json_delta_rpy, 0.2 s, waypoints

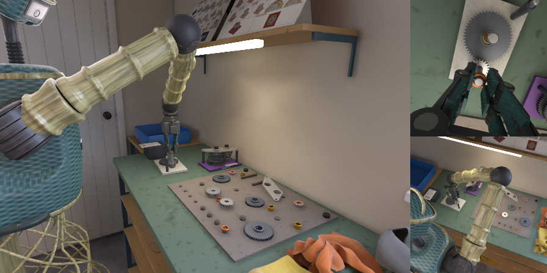R 599 163 114, 0 0 -100, 100 -3 0, 20. Base. Camera 236 -998 499, 42 87 -26, 90 -43 0

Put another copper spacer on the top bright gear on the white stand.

{"arm": {"position": {"x": -0.2, "y": 0.8, "z": -24.2}, "rotation": {"roll": 0.1, "pitch": 0.0, "yaw": 0.0}, "grip": 0.00}}
